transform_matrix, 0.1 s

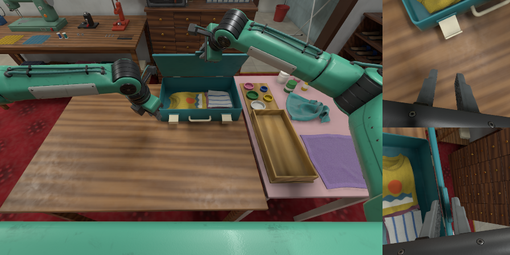R 765 -45 308, 68 31 -67, 70 1 71, 17. L 552 138 178, 24 -16 -96, -55 -83 0, 27. Base. Head 0 52. Camera 132 1 636, 62 0 -79, 0 -100 0
right matrix: -0.223 0.702 0.677 0.765 0.952 0.006 0.307 -0.045 0.212 0.712 -0.669 0.308; gripper: 0.017
left matrix: 0.798 -0.552 0.242 0.552 -0.529 -0.834 -0.155 0.138 0.288 -0.004 -0.958 0.178; gripper: 0.027
base: 0.000 0.000 0.000
head: 0.001 0.901

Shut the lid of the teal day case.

right matrix: -0.220 0.705 0.674 0.740 0.952 0.005 0.306 -0.045 0.212 0.709 -0.672 0.291; gripper: 0.015
left matrix: 0.798 -0.551 0.242 0.552 -0.529 -0.834 -0.154 0.138 0.287 -0.005 -0.958 0.178
